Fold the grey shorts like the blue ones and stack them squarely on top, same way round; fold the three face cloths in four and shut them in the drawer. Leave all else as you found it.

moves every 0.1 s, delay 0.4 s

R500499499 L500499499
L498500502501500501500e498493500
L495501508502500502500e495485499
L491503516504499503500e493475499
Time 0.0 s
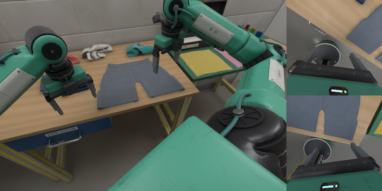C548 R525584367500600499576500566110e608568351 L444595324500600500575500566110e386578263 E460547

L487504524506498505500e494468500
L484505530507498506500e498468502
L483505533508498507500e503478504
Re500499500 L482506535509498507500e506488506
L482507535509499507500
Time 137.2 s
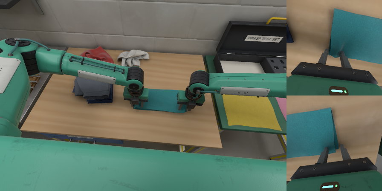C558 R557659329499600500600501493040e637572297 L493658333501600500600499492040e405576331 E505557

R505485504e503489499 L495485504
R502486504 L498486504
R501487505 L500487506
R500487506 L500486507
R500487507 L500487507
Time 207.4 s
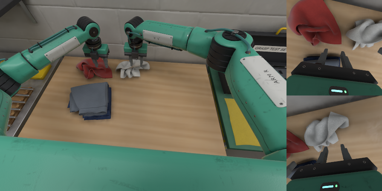C558 R494640387500600500600500492043e565567329 L445636382500600500600500493044e382588313 E505557

hold
R501500499500499500500
R500503499500498500500
R499506499500497500503
R498509499500496500500
R499512499500495500495
R499515500500495500500
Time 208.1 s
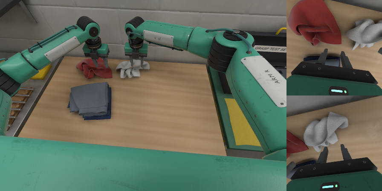C558 R494640387500600500600500493043e565567329 L445636382500600500600500493044e382588313 E505557

R499516500500495500500
R499515499500494500500
R500515499501495500500
R501516499
R501515499
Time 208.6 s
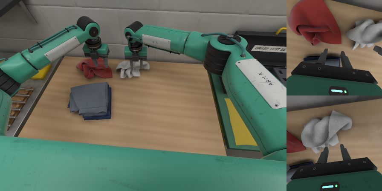C558 R493646388500600500600500500041e563571328 L445636382500600500600500493044e383588313 E505557

R501514499500500500500
R500512499
R501509499
R501505498
R501502498
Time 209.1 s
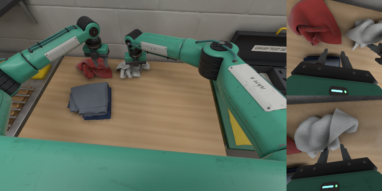C558 R493655388500600500600500507041e560576327 L445636382500600500600500493044e382588313 E505557

hold
R501499499500500500497
R501499499500500500496
hold
R501499499500500500503
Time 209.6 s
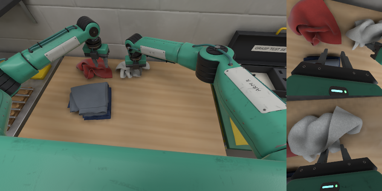C558 R493660388500600500600500507041e558578327 L445636382500600500600500493044e383588313 E505557

hold
hold
hold
hold
R501500498
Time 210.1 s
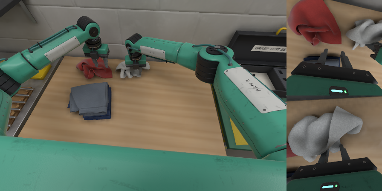C558 R493660388500600500600500507040e558578327 L445636382500600500600500493044e383588313 E505557

R501501498
R501501499
R501501499
hold
R501501499
hold
R501501499
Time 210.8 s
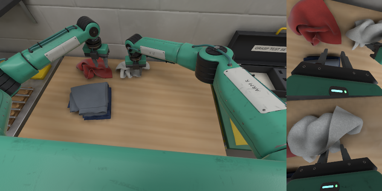C558 R493660388500600500600500507040e558578327 L445636382500600500600500493044e383588313 E505557

hold
R501502499
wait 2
R501501499500500500494
R500501498
R500502498500500500494
R500502498
R500501499500500499496
R499502499
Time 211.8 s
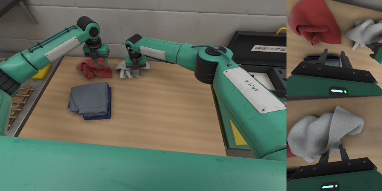C558 R493660388500600500600500507034e558579327 L445636382500600500600500493044e383588313 E505557

R499502498500500499494
R499501498
R500502498500500500495 L501499499
R499502498
R499502498500500500495
